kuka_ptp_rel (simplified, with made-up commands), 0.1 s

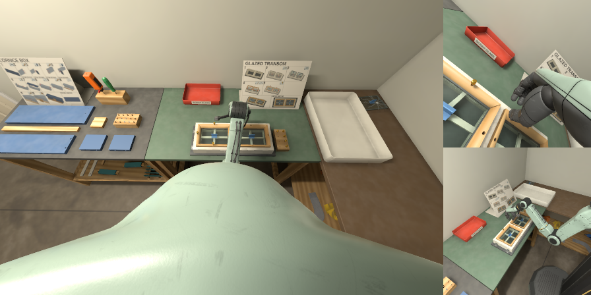R joints 9 14 113 1 -87 -11, 642 -75 135, 6 -11 -99, 100 0 6, 20, tips 19 37 149, 31 76 150, 8 76 150, -13 48 80. Torso joints 693. Base. Head 0 62. Camera 94 0 814, 47 0 -88, 0 -100 0

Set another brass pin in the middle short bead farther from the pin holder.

PTP_REL {A1 3.33, A2 0.44, A3 -1.03, A4 1.93, A5 0.51, A6 -2.99}
GRIP(20.2)
